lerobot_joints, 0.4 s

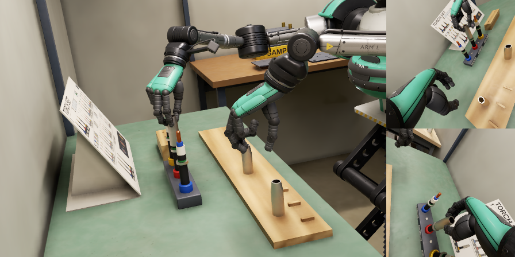R joints 92 18 -70 65 78 -66 -2, 648 1 172, 4 0 -100, 69 72 3, 17, tips 15 31 124, 24 63 125, 7 63 125, -10 43 56, -22 42 51. L joints 125 74 -110 106 98 -58 1, 523 289 179, 0 1 -100, -87 50 1, 34, tips 15 -22 124, 24 -71 125, 6 -71 125, -10 -40 66, -21 -39 59. Torso joints 247. Base. Camera 774 1106 519, -15 -93 -32, -97 20 -12
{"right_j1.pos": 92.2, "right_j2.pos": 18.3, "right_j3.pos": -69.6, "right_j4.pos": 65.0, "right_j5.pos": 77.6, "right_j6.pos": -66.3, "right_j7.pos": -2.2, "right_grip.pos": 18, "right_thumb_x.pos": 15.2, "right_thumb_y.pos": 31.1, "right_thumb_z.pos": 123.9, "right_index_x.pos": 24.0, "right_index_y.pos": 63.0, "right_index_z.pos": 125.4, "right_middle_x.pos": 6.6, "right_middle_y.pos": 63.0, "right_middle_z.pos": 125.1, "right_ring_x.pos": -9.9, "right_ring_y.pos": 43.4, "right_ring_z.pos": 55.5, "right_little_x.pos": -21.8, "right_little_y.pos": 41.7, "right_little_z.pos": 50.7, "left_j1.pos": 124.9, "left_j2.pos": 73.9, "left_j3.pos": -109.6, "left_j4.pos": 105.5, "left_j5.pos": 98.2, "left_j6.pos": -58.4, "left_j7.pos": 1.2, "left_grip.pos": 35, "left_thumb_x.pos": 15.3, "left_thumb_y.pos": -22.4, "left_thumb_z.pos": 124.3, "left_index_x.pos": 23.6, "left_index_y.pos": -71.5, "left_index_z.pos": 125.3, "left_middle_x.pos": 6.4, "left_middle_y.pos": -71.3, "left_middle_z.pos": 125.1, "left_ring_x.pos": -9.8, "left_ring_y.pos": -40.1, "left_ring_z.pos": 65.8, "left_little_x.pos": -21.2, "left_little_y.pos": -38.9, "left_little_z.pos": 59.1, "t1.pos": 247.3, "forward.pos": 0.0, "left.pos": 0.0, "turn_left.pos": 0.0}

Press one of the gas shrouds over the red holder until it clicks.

{"right_j1.pos": 92.2, "right_j2.pos": 19.3, "right_j3.pos": -72.0, "right_j4.pos": 68.8, "right_j5.pos": 71.7, "right_j6.pos": -65.7, "right_j7.pos": 10.3, "right_grip.pos": 2, "right_thumb_x.pos": 18.3, "right_thumb_y.pos": 52.5, "right_thumb_z.pos": 116.3, "right_index_x.pos": 21.7, "right_index_y.pos": 50.8, "right_index_z.pos": 121.3, "right_middle_x.pos": 6.0, "right_middle_y.pos": 52.0, "right_middle_z.pos": 120.1, "right_ring_x.pos": -10.1, "right_ring_y.pos": 42.8, "right_ring_z.pos": 55.6, "right_little_x.pos": -21.3, "right_little_y.pos": 41.5, "right_little_z.pos": 51.0, "left_j1.pos": 124.9, "left_j2.pos": 73.9, "left_j3.pos": -109.6, "left_j4.pos": 105.6, "left_j5.pos": 98.2, "left_j6.pos": -58.4, "left_j7.pos": 1.2, "left_grip.pos": 36, "left_thumb_x.pos": 15.4, "left_thumb_y.pos": -22.2, "left_thumb_z.pos": 124.3, "left_index_x.pos": 23.6, "left_index_y.pos": -71.5, "left_index_z.pos": 125.3, "left_middle_x.pos": 6.4, "left_middle_y.pos": -71.4, "left_middle_z.pos": 125.1, "left_ring_x.pos": -9.6, "left_ring_y.pos": -40.7, "left_ring_z.pos": 65.3, "left_little_x.pos": -21.5, "left_little_y.pos": -38.9, "left_little_z.pos": 58.6, "t1.pos": 247.8, "forward.pos": 0.0, "left.pos": -0.1, "turn_left.pos": 0.0}
